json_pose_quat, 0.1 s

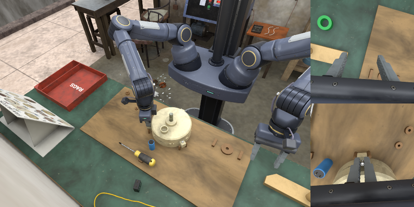R 516 -100 933, 0 0 -100, -86 -50 0, 8. L 498 373 1045, 31 5 -95, 17 -99 0, 62. Base. Camera 917 270 1673, -52 -41 -75, -56 83 -7
{"right": {"position": [0.516, -0.100, 0.933], "rotation": [0.000, -0.867, 0.498, 0.000], "gripper": 0.008}, "left": {"position": [0.498, 0.373, 1.045], "rotation": [0.012, -0.983, -0.084, -0.161], "gripper": 0.062}, "base": [0.000, 0.000, 0.000]}

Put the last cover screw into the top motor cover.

{"right": {"position": [0.516, -0.100, 0.932], "gripper": 0.000}, "left": {"position": [0.499, 0.373, 1.045]}}
